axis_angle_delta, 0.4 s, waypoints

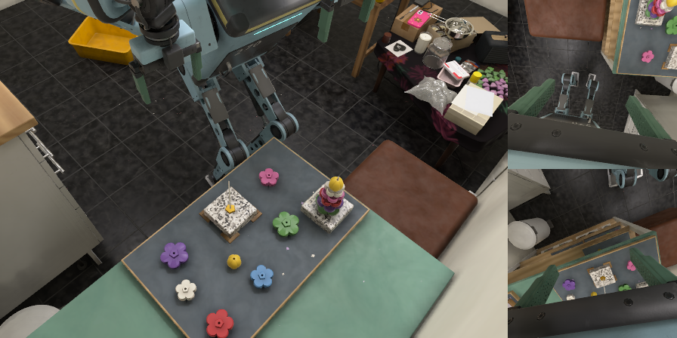R 311 -389 275, 0 0 -100, 0 100 0, 110. L 432 -33 345, 0 0 -100, 0 -100 0, 110. Base. Camera 877 -614 835, -44 35 -83, 60 80 2

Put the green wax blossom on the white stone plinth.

right position: -0.1 -0.1 0.0; rotation: 0.86 -0.51 -0.11 0.1
left position: -0.1 -0.2 0.0; rotation: 0.66 -0.73 -0.17 0.1
base: -2.7 -3.9 6.2
